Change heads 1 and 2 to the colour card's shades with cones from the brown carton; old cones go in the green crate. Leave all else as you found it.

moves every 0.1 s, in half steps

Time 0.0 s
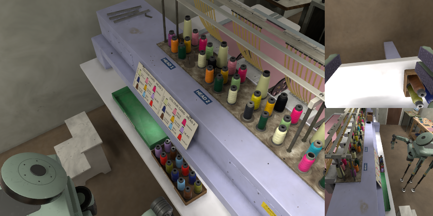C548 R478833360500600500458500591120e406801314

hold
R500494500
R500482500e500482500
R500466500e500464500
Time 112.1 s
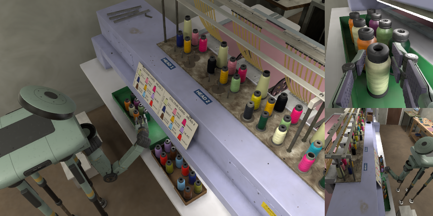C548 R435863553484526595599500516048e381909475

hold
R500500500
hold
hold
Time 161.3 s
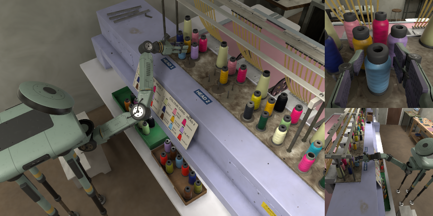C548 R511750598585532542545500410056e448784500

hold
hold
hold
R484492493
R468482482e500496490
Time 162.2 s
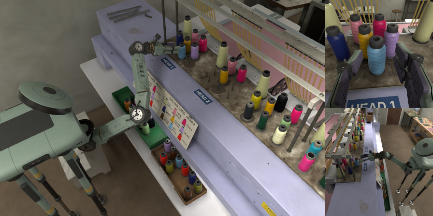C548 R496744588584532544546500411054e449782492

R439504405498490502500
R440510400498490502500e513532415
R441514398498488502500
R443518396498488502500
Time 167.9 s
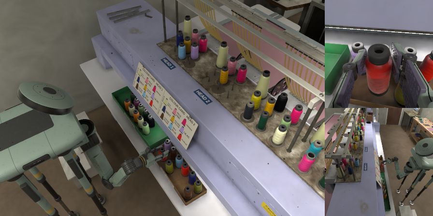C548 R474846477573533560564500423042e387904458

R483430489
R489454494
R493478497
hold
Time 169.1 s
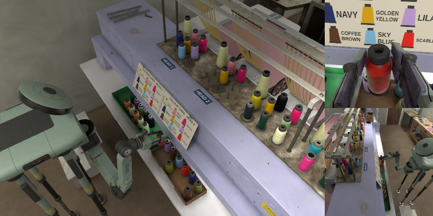C548 R474812484576533556560500420042e410882434

R511390549502508500500
R509390551502508500500
R507388554502508498500
R507390554502508498500e557358482
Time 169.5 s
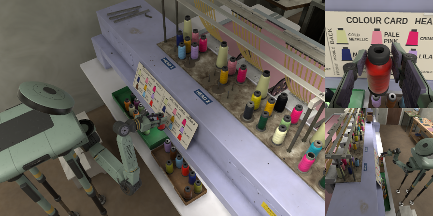C548 R476787496579533552555500416042e429853427

R506392556502506498500e539352483
R504392558500506498500e540356506
R505392562500508498500
R506396566502508498500e514356517
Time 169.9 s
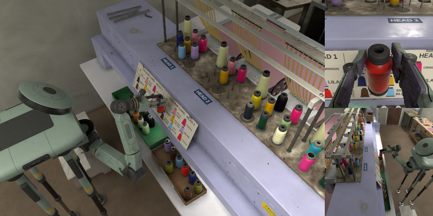C548 R477764509582533547550500413042e438821428

R509400572502508498500
R514406577502508498500
R523418587502506500500
R530428594502506498500
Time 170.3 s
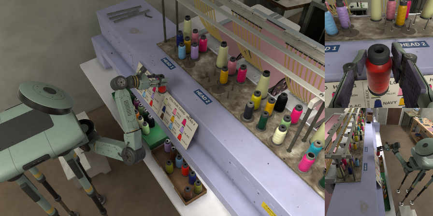C548 R481744527584533543545500411042e441793439

R537440598500508498500
R542454601500508498500e517442599
R548464608502508498500e518458604
R552478608502506498500e510464596
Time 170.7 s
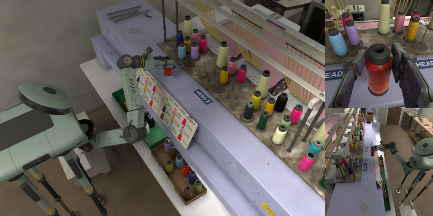C548 R490734550587533537539500408042e444778460

R556484607502506498500e513482608
R557488604502506498500e512494614
R566496596500506498500e504496604
R574498580e499500590
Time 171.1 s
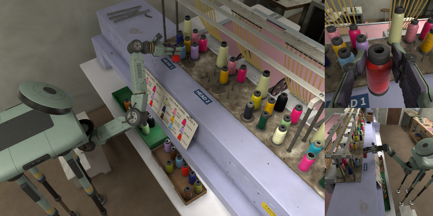C548 R503731572588533533535500406042e445774484

R580502558e499506572
R585508543
R572508530
R551508518500500498500
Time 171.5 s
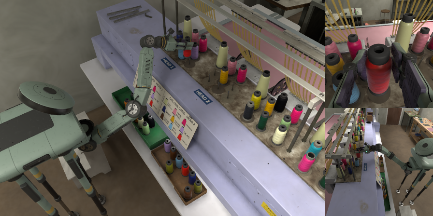C548 R519732581588533533535500406042e443774498

R528506508
hold
R504506499500500500500
hold
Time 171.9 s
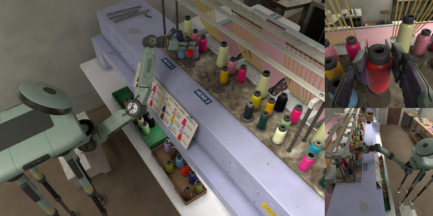C548 R521732581589532533535500406042e443774499

R502504500
R500518502
R500534502
R502550500
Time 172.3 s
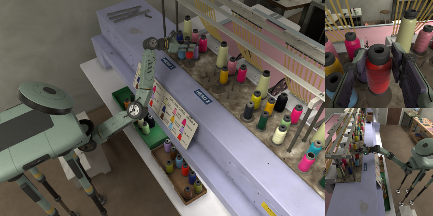C548 R521737581589532533535500406042e445777498

R504556499
R502552500
R502540500
R500528500
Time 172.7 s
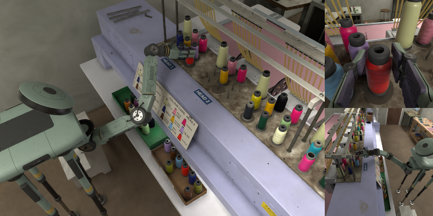C548 R522748581589532533535500406042e449783493

R500520500500500500514
hold
hold
hold
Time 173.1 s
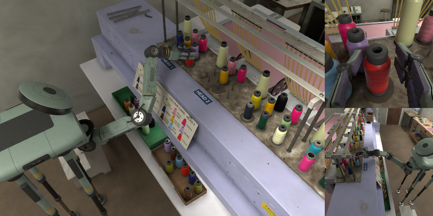C548 R522749581589532533535500406057e450785492

hold
hold
R485494495
R466484487
R446474477
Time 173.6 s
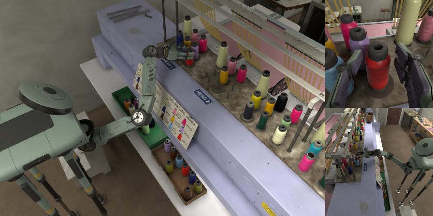C548 R518748580589532533535500406057e449784490

R434470467500500500497
R426480448498496500500e502500451
R427494428498492502500
R430504411500490502500
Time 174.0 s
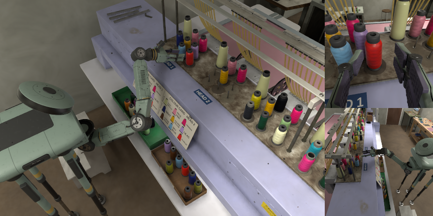C548 R503744569588532536538500407054e450784479

R428508405500488502500
R430514404498488502500
R435520406498488502500
R439532405498488502500e495556421
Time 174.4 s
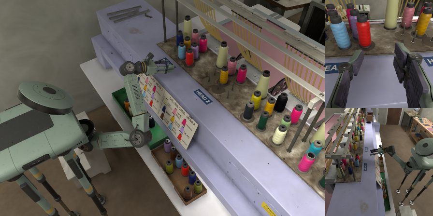C548 R487746549584532544546500411054e449791460

R443542406498486502500
R452556408498486500500e483576412
R459568415498486500500e466572401
R467580421498486502500e465590411
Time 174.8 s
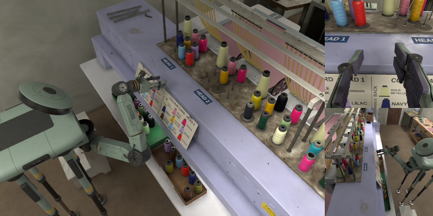C548 R476758529580531552555499416054e445807440

R474590426500486502500
R482598434500488502500
R489604439498488502500
R494604442498488502500
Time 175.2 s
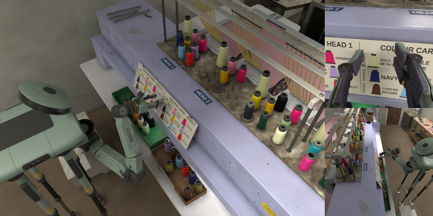C548 R472779514574531559562500422054e436834428

R494606444498488502500
R496608446498490502500
R499606449498492502500
R502608451498492502500
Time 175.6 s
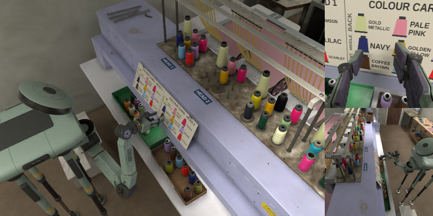C548 R471802502569532564568500427054e420865426

R504606452
R508608453
R511606457500502500500
R511610455500508500500
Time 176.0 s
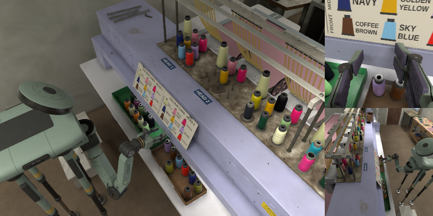C548 R472826492568531566569500428054e399891439

R507606456498512502500
R500602453497516503500
R496590454498518502500
R494570462498514502500
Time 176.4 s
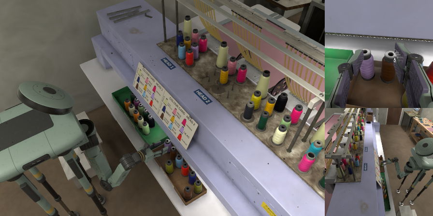C548 R473848482575531558561500421054e382906461

R495544475498510502500
R497522484
hold
R502500500498502500500
